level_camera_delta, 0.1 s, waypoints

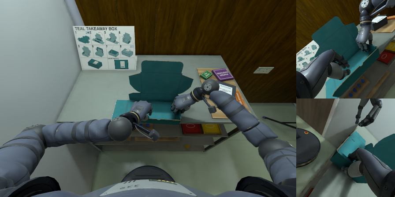R 174 601 334, -1 100 0, -100 -1 -9, 3, tips 15 40 124, 19 59 125, 4 58 125, -12 56 120, -27 55 109. L 1 508 272, 18 96 22, -35 28 -90, 6, tips 15 -36 125, 21 -55 125, 4 -59 125, -12 -58 122, -28 -61 109. Base. Head 0 54. Camera 1438, 0 81 59, 100 0 0

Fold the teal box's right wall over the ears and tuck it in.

R503500500500501500507t500496500i499504500m500504500r500504501l500505500 L497500500500500500494t500494500i500504500m500508500r500507500l500506500 B500500500 E499500
